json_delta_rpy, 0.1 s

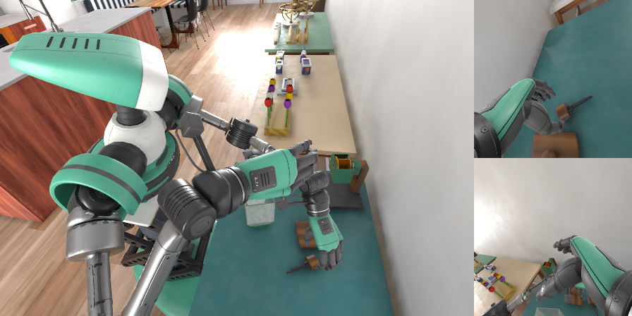R 464 -143 1204, 5 89 -46, 98 4 18, 96, tips 15 -12 123, 21 106 124, 4 106 125, -13 107 122, -28 104 102. L 587 -154 816, -8 -4 -100, -48 88 0, 57, tips 15 -11 124, 21 -83 125, 4 -83 125, -13 -84 122, -28 -85 109. Base. Camera 466 -488 1512, -17 71 -69, 98 16 -8

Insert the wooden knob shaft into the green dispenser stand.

{"left": {"position": {"x": -1.0, "y": 0.0, "z": -9.0}, "rotation": {"roll": 0.0, "pitch": 0.0, "yaw": 0.5}}}
